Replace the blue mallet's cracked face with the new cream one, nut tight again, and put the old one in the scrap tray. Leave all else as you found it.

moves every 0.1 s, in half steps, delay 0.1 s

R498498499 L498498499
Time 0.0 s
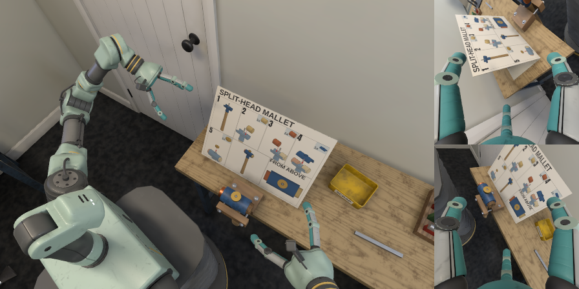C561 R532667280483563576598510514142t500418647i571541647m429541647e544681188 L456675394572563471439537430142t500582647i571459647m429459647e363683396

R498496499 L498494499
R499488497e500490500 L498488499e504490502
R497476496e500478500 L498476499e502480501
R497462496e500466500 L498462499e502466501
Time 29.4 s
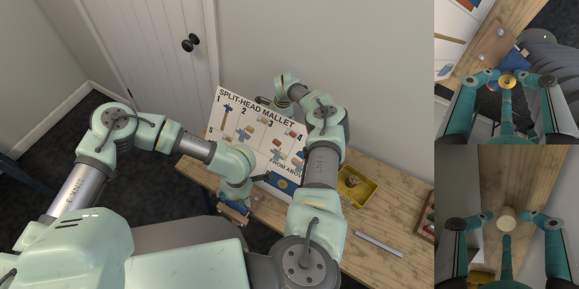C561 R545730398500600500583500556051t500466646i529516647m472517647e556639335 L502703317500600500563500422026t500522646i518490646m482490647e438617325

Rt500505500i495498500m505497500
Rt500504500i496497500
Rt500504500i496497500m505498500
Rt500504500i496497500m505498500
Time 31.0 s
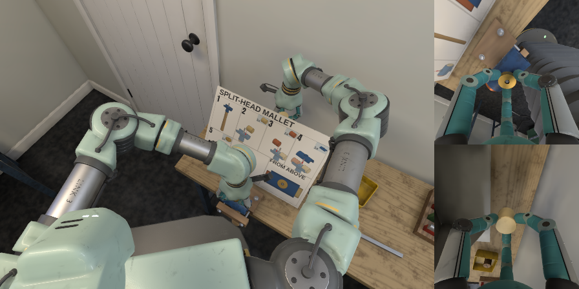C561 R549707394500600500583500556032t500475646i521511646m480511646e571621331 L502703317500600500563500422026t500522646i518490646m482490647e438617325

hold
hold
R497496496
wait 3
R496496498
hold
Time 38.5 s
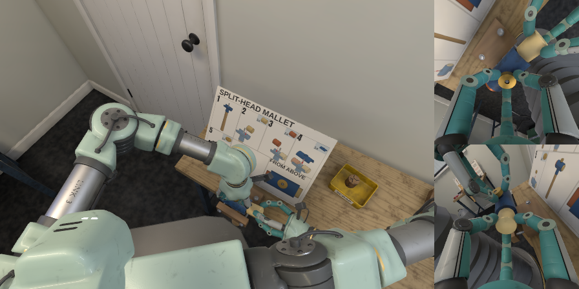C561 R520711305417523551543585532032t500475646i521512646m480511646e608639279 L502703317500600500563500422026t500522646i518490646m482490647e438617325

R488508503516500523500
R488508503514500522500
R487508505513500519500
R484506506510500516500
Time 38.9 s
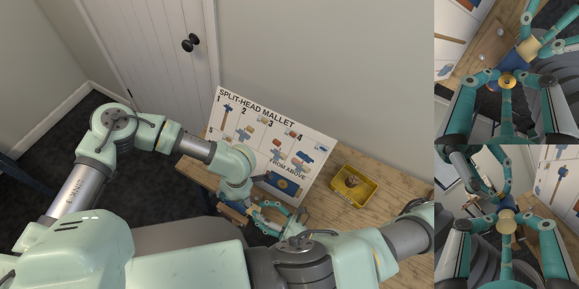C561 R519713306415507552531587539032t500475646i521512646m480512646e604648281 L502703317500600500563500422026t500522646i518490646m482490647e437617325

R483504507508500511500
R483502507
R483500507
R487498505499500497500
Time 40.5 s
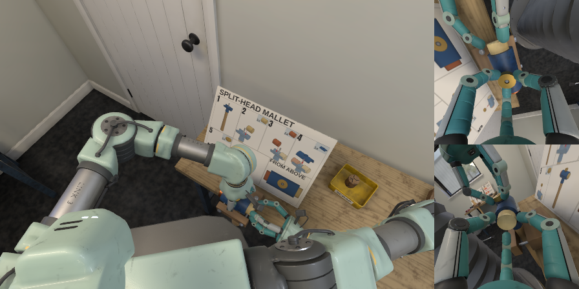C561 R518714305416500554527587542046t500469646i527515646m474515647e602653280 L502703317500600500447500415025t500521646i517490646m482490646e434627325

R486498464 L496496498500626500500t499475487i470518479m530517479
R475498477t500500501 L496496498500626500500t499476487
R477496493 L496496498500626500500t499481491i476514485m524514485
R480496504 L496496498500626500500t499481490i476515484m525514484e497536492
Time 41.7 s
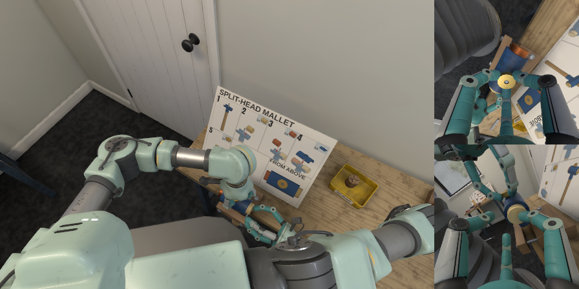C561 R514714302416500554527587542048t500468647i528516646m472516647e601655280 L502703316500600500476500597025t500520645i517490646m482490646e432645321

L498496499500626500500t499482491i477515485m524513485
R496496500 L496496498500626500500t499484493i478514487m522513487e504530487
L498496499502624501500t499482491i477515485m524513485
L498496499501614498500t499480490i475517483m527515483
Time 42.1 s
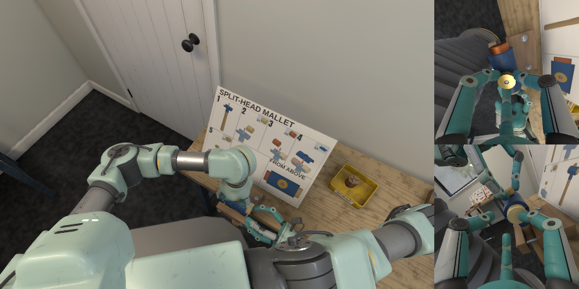C561 R514714302416500555527587542047t500468647i527516647m472516647e601655280 L502703316500600500551501586025t500520646i517489646m482490647e432650318

L498496499501602498500t499482491i478515485m525513485e506526487
L496496498500586500500t499480490i475517483m527514483
L498496499500570500500t499478488i473519480m531515480
L498496499500544500500t499476487i472519479m532515478
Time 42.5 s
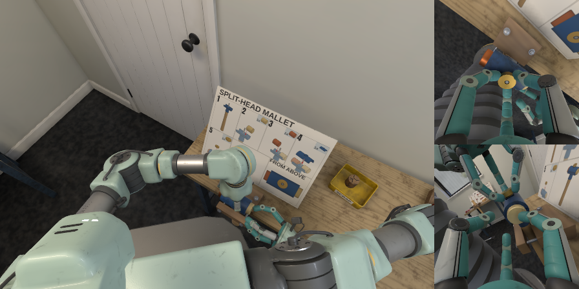C561 R514714302416500555527587542047t500468647i527516647m472516647e601655280 L502703317500600500589500545024t500520646i516489646m481491647e432654317

Lt499476487
Lt499477487i473520479
Lt499477487
Ri501500500 Lt499477487i473521479
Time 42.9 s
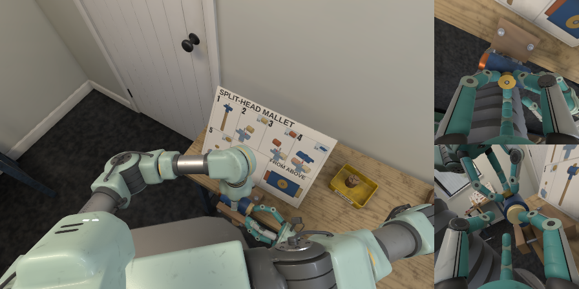C561 R514714302416500555527587542047t500468647i527516647m472516647e601655280 L502703317500600499593500537024t500520646i516489646m481491646e432655316

L497496496502506501500t499477487
L497496496502528501500t499477487m533514478
L499496497500556500500t499477487e508518488
L499496497500574500500t499476487
L496496498501576498500t499477487i473521479
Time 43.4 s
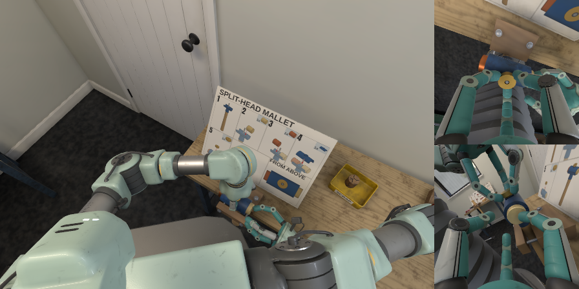C561 R514714302416500554527587542047t500468647i527516646m472516647e601655280 L502703317499600500599501517024t500520646i516489646m481491646e433657315

L497496496501554498500t499477487i474521479
Lt499477487i474522479m534513478
Lt499476487i475523479m534511478
Lt498476487m535511478
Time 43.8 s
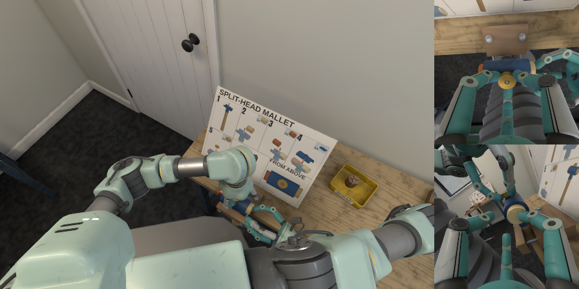C561 R514714302416500554527587542047t500468647i527516646m472516647e601655280 L502703317500600500599500488024t500520646i515488646m481492646e433659314

Lt498476487
Lt498477487i475524479m535511478
Ri501501501 Lt498477487m535510478
L496496498500512500500t498477488
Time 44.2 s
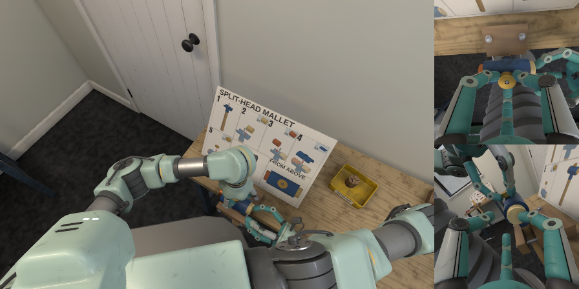C561 R514714302416500554527587542047t500468647i527516646m472516647e601655280 L502703317500600500599500488024t500520646i516488646m481492646e433659314

L496496498500530500500t498477488i475524479
L498496499500546500500t498476487
L497496496500554500500t498476487e510516489
L497496496502546501500t498476487i476525479m535510478
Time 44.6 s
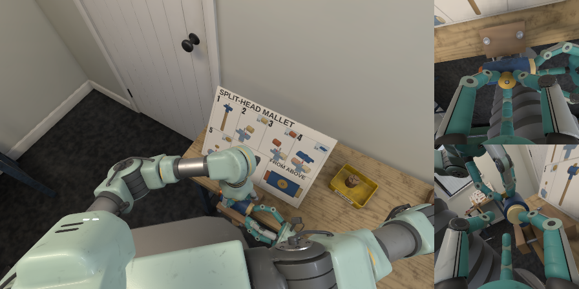C561 R514714302416500554527587542048t500468647i528516646m472516647e601655280 L502703317500600499596500471024t500520646i516489646m481491646e434660313

L496496498502528501500t498476488
L496496498500512500500t498476488m536509478
Lt498476488
Lt498476487i476526479
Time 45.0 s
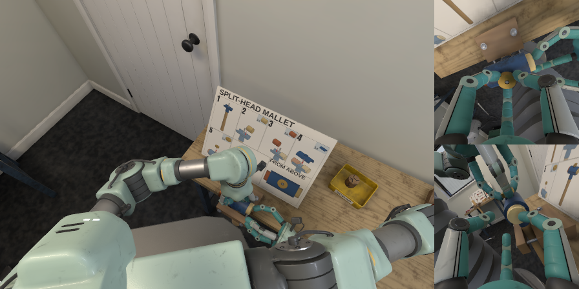C561 R514714302416500554527587542048t500468647i528516647m472516647e601655280 L502703317500600500590500456024t500521646i516489646m481491646e434661312

Lt498476487
R498498499t500496500i506502501m496502500 Lt499487494i486512491m518507491
R500498496i506503501 Lt500499500i499500500m501500500
R507496495i507503501m497502500 Lt500501500i501499500m499499500
R516492490497500496500i505503501 L497496496t500502500i503499500m498498500
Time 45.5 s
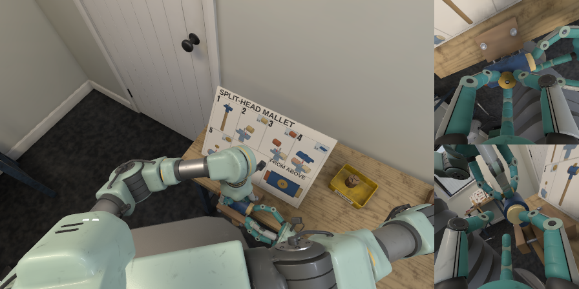C561 R514714301416500554527587542054t500465647i531518647m469517647e601655280 L502703317500600499590500456027t500523647i516488646m480492647e434661313

R528488489495500491500i501501500 L499496497t500503500i503499500m498497500
R536484486491500487500i498499499 L499494497t500507500i508496500m493494500
R544480488489500481500 L499488497501498498500t500514499i512494500m490492499
R547476489486500478500 L497482496501492498500t500510500m491493500
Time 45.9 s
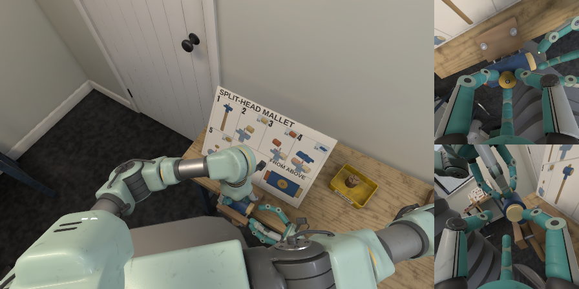C561 R519712300416507554532587539057t500465647i533519647m469518647e605647278 L502703317500600500589500455038t500528647i521486646m476488647e434661313

R546474491485500475500 L496472494504482497500t500505500i508497500m495496500
R541474493486500478500 L494460490505474494500
R532478493489500481500 L491450487509466486500
R523484493493500488500 L485440480513460477500i501500500
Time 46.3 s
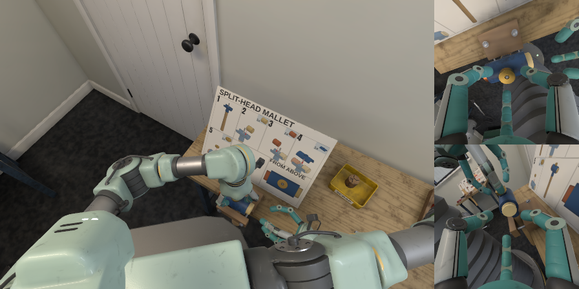C561 R528709299418523553544584531056t500465647i532518647m469518647e611633274 L502698316502600502594498466055t500536647i531482646m469483647e431656316

R513490495495500493500 L483440476516458472500e460482514
L483444474517462473500e464486511
L486454478516470476500
L490466484512478484500
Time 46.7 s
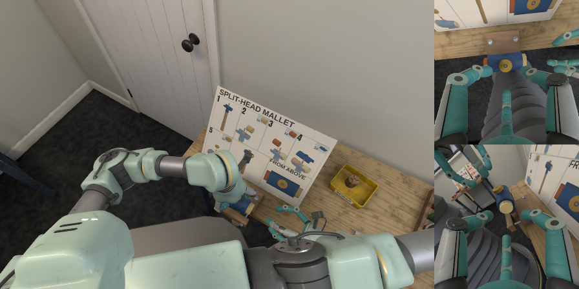C561 R531707298420529552548583528056t500465647i532518647m469518647e612629272 L500688313517598514598485489056t500536647i531482646m469483647e424652319

L494480488507486490500
L496490494503494495500
hold
hold
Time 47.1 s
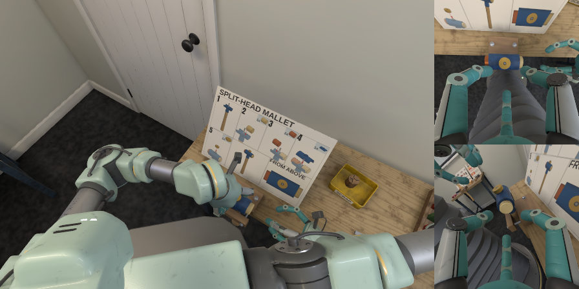C561 R531708298420529552548583528056t500465647i532518647m469518647e612629272 L499684311522596520598479496056t500536647i531482646m469483647e423651319

hold
hold
hold
hold
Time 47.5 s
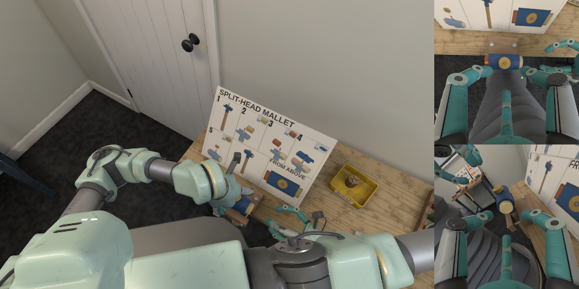C561 R531708298420529552548583528056t500465647i532518647m469518647e612629272 L499685311522596520598479496056t500536647i531482646m469483647e423651319

hold
hold
hold
hold
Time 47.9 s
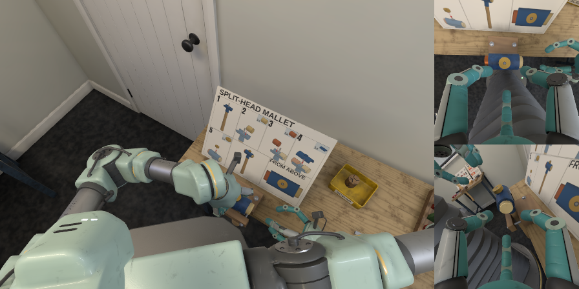C561 R531708298420529552548583528056t500465647i532518647m469518647e612629272 L499685311522596519598479496056t500536647i531482646m469483647e423651319

done
